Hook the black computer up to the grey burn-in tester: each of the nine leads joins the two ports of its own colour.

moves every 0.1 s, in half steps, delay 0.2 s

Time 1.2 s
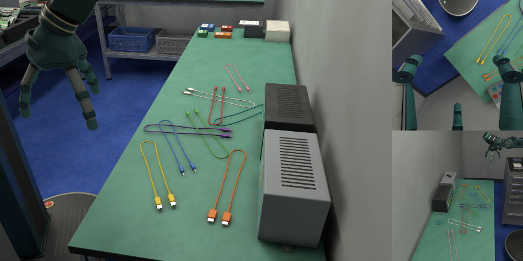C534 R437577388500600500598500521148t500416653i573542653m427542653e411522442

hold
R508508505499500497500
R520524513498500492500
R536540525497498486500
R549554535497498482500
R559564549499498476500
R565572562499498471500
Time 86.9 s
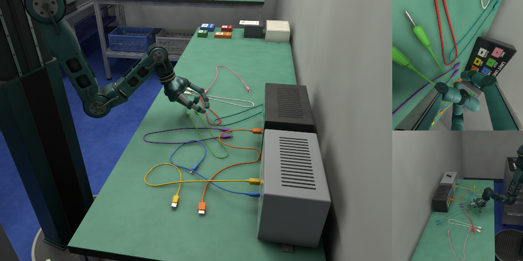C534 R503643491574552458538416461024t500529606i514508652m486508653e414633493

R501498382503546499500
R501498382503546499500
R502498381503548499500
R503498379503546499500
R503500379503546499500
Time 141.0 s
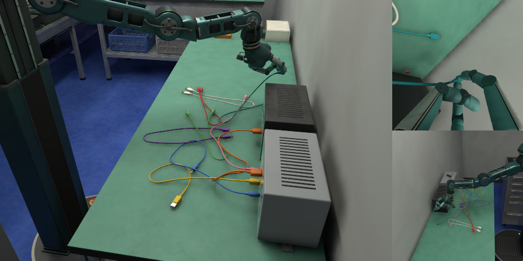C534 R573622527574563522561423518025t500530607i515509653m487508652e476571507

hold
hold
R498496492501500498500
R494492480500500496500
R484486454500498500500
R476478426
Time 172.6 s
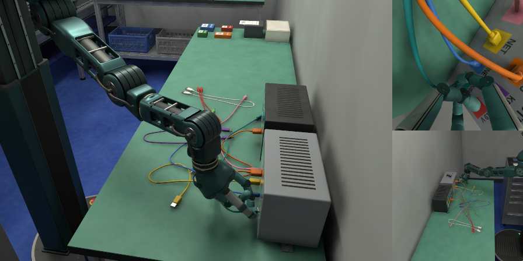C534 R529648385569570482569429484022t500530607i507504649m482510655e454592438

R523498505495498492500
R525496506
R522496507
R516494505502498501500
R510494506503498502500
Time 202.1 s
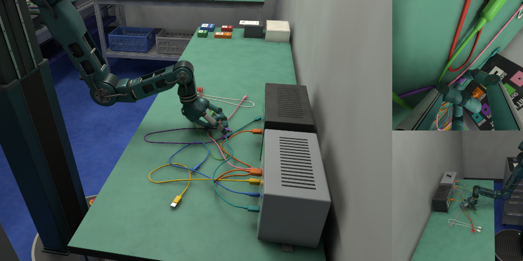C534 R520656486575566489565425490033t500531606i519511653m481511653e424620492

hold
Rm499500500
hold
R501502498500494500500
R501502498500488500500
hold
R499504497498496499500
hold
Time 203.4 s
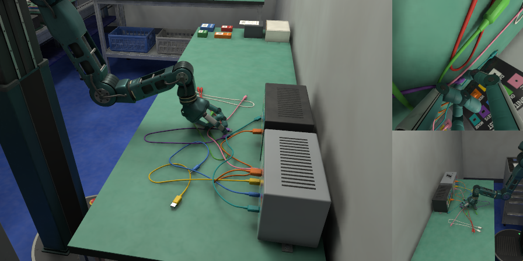C534 R520656486575565493565424494029t500530606i517510653m484509653e424620492

Ri493496498m503498500
Ri492495497m504498499
Ri491495496m505497499
Ri490494495m506497498
Ri490494494m506496497
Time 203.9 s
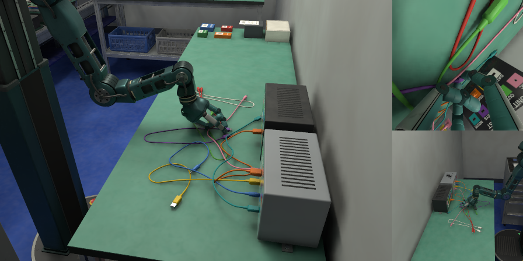C534 R520656486576565493565424494026t500530606i515508653m485508653e424621492

Ri490494493m507496496
Ri490494493m507496495
hold
R499502497m509495494
R498494499500500500500i491495496
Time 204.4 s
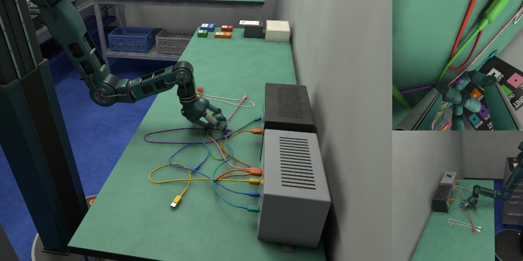C534 R520656486576565493565424494025t500530606i513508651m485509652e424621492

R500484500i492495497m510494495
R500480496
R503482488501496498500
R503490473501478498500
R504496460500458500500
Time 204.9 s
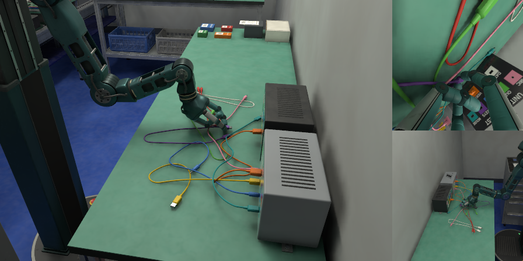C534 R520653485576565493565424494025t500530607i514508652m486508652e424620492

R504500453499450502500
R504500455499452502500
R504500472500470500500
R501500487
R499506497
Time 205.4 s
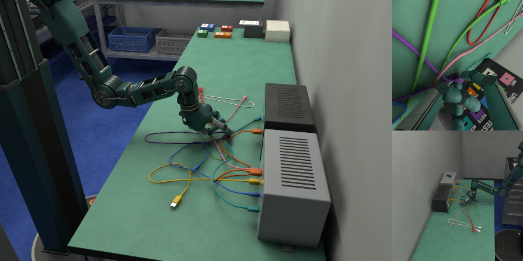C534 R521652475572565523562424519025t500530607i514508653m487508651e429618483

R500514500
R500516500
R498514499
R500514500
hold
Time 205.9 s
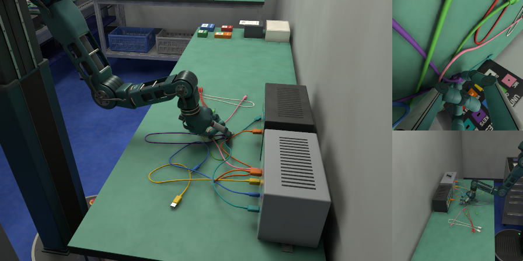C534 R521654474573565523562424519025t500530607i514508653m487508651e429618483

R499512502
hold
R498506499
R497502501
R499502502
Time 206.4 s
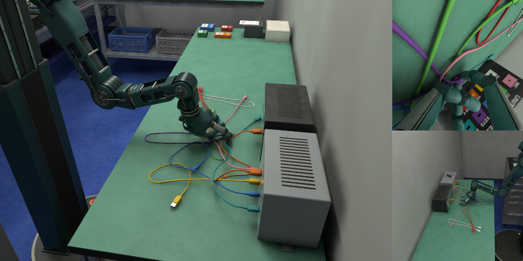C534 R521655474573565523562424519025t500530606i514508653m487508651e428618483

hold
hold
Ri491495499m510494499
Ri482489490m516491493
hold
Rm516491491
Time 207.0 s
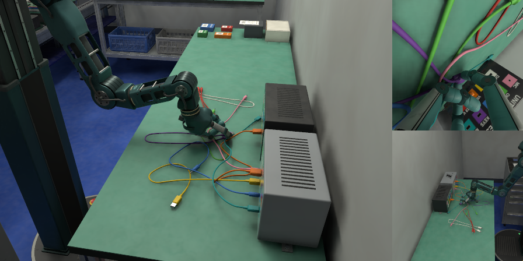C534 R521654474573565522562424519024t500530607i514508654m487508653e428618483

hold
hold
hold
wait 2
R499482497500500500500
R499458490499500497500
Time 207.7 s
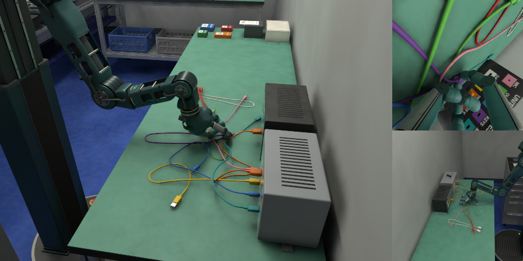C534 R521654474573565522562424519024t500530607i514508654m487507653e428618483

R502436475497500489500
R498424458497502482500
R495418433496508481500
R494420411495514485500
R495434395496520491500
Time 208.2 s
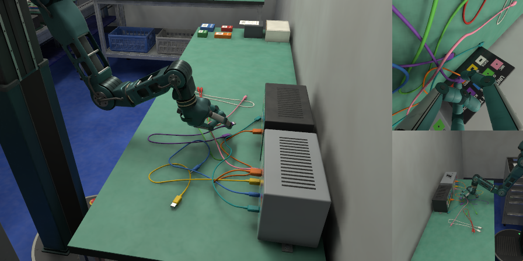C534 R520637465580557519554418520024t500530607i514508654m487507653e428618480

R494452385498522496500
R495468381499524502500
R494478378499524502500
R493486375501524503500
R494492374501526506500
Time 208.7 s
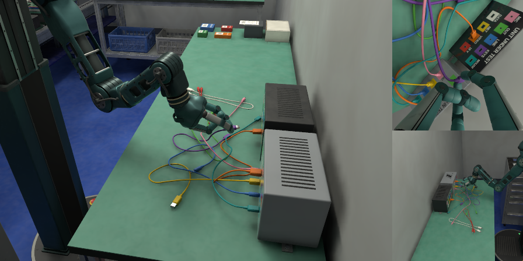C534 R519625433584555501554417510024t500530607i514508654m487507653e433612467

R496496375505526510500
R501498378509524515500
R512496394510516518500
R522494417510510518500
R528496449507506511500
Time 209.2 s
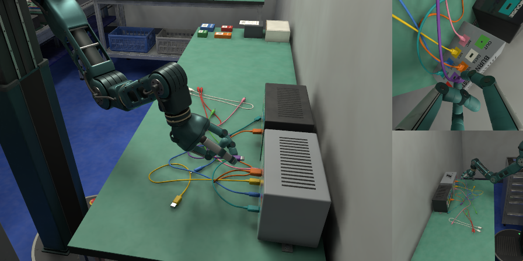C534 R519623399576564488563423493024t500530607i514508654m487507653e442596448

R529500476503502507500
R519500493
R507498500
hold
hold
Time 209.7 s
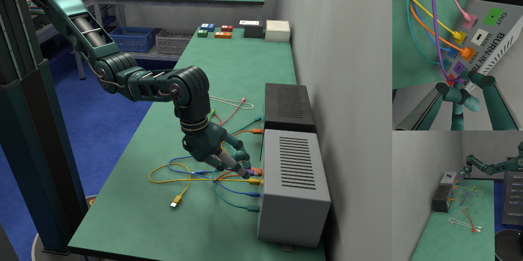C534 R524623391572569489568427489024t500530607i514508654m487507653e449583441

hold
R499506502e497508501
R499520502e498522499
R500534500e500536500
R501542498e500542500
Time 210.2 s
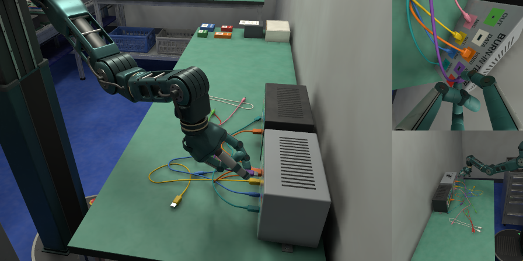C534 R524625392572569489568427489024t500530607i514508654m487507653e448585442

R501538498e500540500
R500526500e500528500
hold
hold
hold
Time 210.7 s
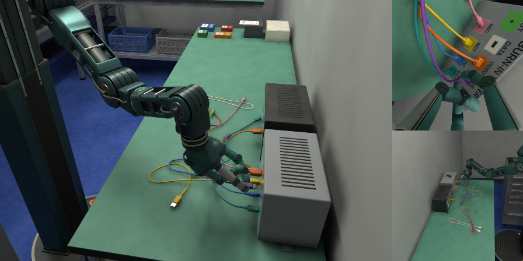C534 R524633391572569489568427489024t500530607i514508654m487507653e449594441

hold
hold
R507502500499498497500
R513500499499498494500
R513500499
R511500497
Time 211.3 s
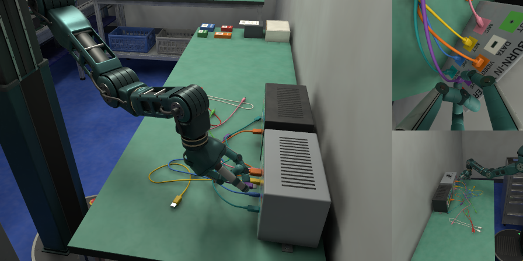C534 R525633391573568489567426490024t500530607i514508654m487507653e449593441

R508500495
R505500496
R504500500498500499500
R505500503
R506500502
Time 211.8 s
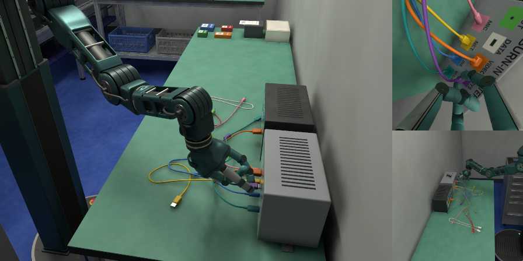C534 R527633391574567489566426490024t500530607i514508653m487507653e450591441

R507500497
R508500498
R508500498
hold
R507502500
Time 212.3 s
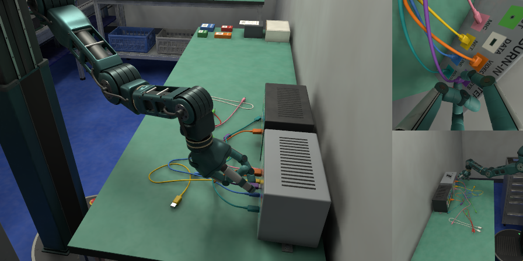C534 R528633391574566489566425490024t500530607i514508653m487507653e450591441

hold
hold
R515502498
R521502497
R524500496
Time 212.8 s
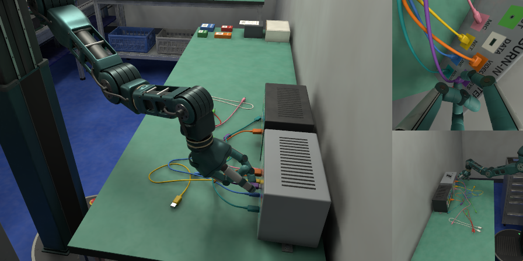C534 R528633391574567489566425490024t500530607i514508653m487507653e451590441

R528500496
hold
hold
R513500499
R507500500
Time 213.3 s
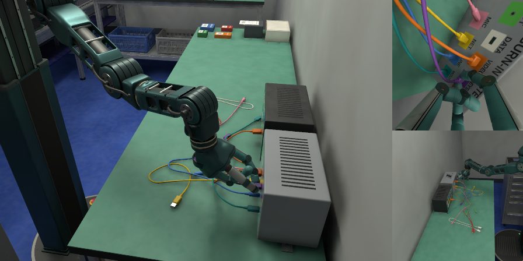C534 R530633390574567489566426490023t500530607i514508653m488507652e452587440

R507500500
R507500500
hold
hold
Ri501501500m497502500
Ri507504500m490506500
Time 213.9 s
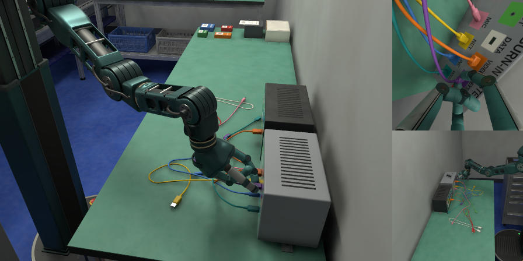C534 R530633390574567488566425490024t500530607i514508653m487507653e452588440

Ri509505500m490506499
R504502500i510506500m489506499
Ri502501500m498501500
Ri497498500m502499502
Ri493496500m508495502
Ri496498500m510494501
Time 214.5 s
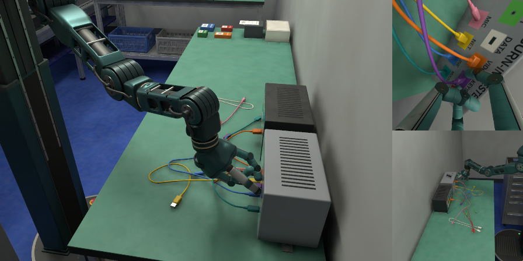C534 R531633390574566488566425491038t500530607i522513653m478513652e452588440

Rm505497500
Ri501500500m499501499
Rm495503498
Rm494503498
R497500501m497502500
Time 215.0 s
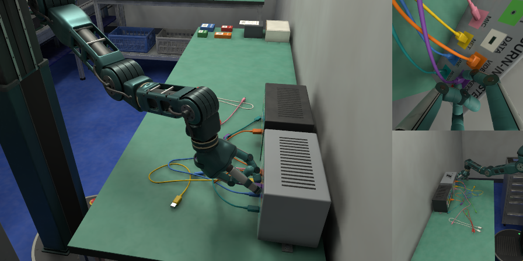C534 R531633390574566488566425491029t500530607i518510653m484509653e452588440

R482498503m500500501
R464494505
R455492507
R457492508
R474496507
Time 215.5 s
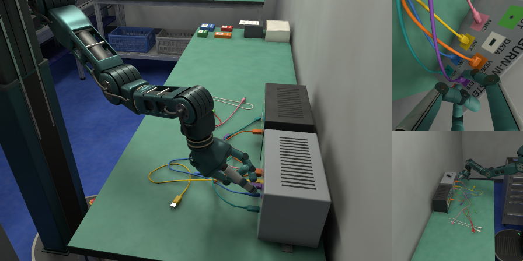C534 R526632391574566488566425491032t500530607i518510653m481511653e447595442

R492500502
hold
hold
hold
hold
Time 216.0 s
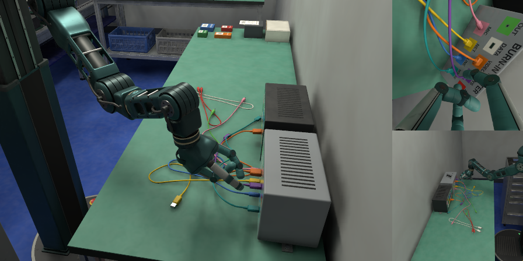C534 R521632392574566488566425491032t500530607i518510653m481511653e445598443

hold
R501498498
hold
hold
hold
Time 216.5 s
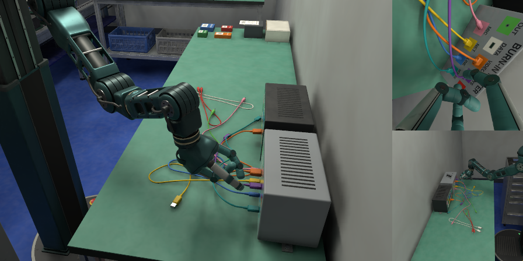C534 R521632392574566488566425491032t500530607i518510653m481511653e445598442

hold
R500496500
R500482500e500480500
R500466500e500462500
R500458500e500454500
R499462502e500460500
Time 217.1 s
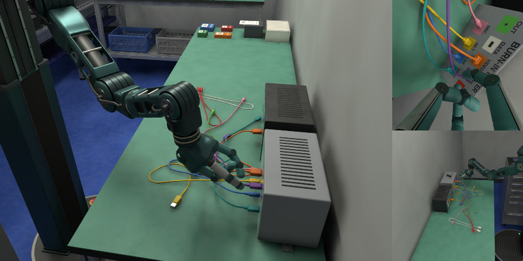C534 R521630392574566489566425491032t500530607i518510653m481511653e446596442

R499472502e500472500
hold
hold
hold
hold
